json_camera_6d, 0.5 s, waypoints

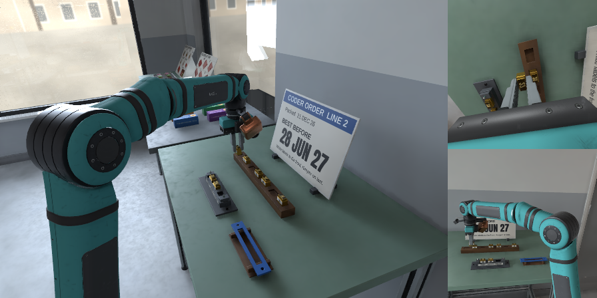R 51 -6 970, 7 89 46, 95 -21 25, 17. Camera 524, -7 -89 -45
{"arm": {"position": [0.051, -0.006, 0.970], "rotation": [-0.319, -0.414, 0.853, 0.945, -0.206, 0.253], "gripper": 0.017}}

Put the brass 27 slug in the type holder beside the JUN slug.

{"arm": {"position": [-0.004, 0.075, 0.822], "rotation": [-0.319, -0.412, 0.854, 0.945, -0.205, 0.254], "gripper": 0.000}}
